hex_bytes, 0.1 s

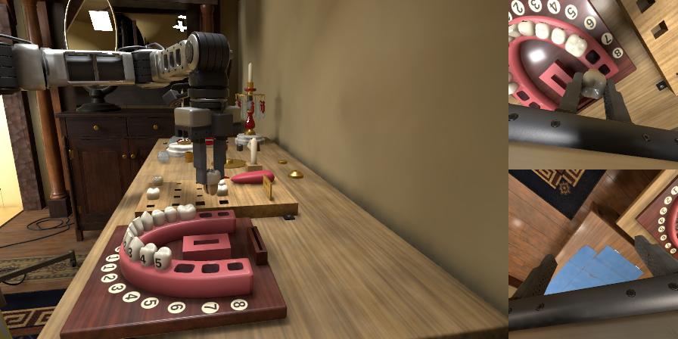R -327 10 202, 0 100 0, 46 0 89, 110. L -77 162 559, 0 100 0, 68 0 73, 30. Base. Camera 298, 0 26 97, 100 -1 0

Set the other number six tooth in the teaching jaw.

80080080080080080000077F7378018087FC715FFE800800800
